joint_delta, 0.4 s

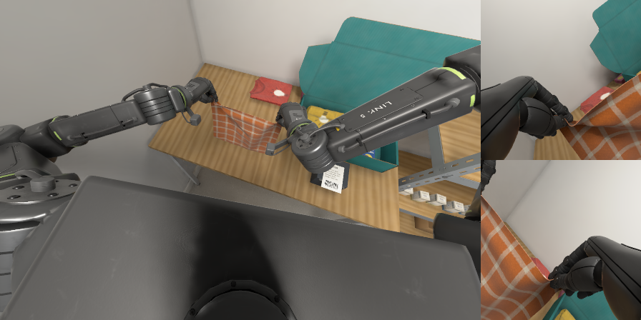R joints 113 25 -136 142 11 -81 130, 436 -51 1095, 43 12 -90, 88 20 44, 0, tips 13 37 105, 19 42 105, 6 40 106, -11 38 102, -23 40 92. L joints 36 68 -52 137 19 -48 65, 478 166 1097, 38 -25 -89, -86 24 -44, 0, tips 10 -42 102, 19 -41 105, 0 -44 108, -11 -38 102, -23 -40 92. Torso joints 844. Base. Camera 112 14 1490, 40 7 -91, 18 -98 0

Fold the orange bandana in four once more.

R542454466499529498551500t503526488i496485493m498491495 L497500499498496503502500t505482490i497512494m503512494r500500500l500500500 T499
